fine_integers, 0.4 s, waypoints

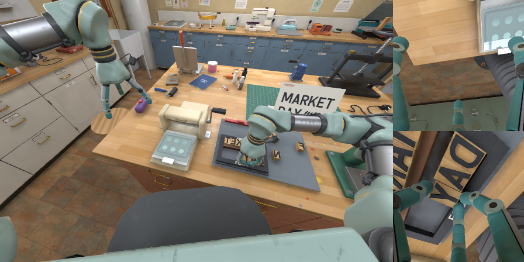R 362 -249 47, -3 -6 -100, -94 35 1, 30, tips 0 -49 146, 9 5 148, -9 6 146. L 531 217 264, 0 0 -100, 0 -100 0, 142, tips 0 82 147, 71 -41 147, -71 -41 147. Base. Camera 104 -7 560, 66 -6 -75, -9 -100 0
36161,-24934,4702,17556,-25270,492,3046,0,-4851,14602,902,544,14755,-901,569,14587,53098,21702,26384,-31415,-5,27,14210,0,8200,14657,7110,-4105,14652,-7109,-4105,14653,0,0,0

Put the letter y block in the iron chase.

36141,-24944,4700,17548,-25275,496,2808,0,-5215,14752,798,393,14503,-747,318,14798,53104,21691,26372,-31415,-3,47,14210,0,8202,14656,7110,-4105,14652,-7109,-4105,14652,-9,-11,2
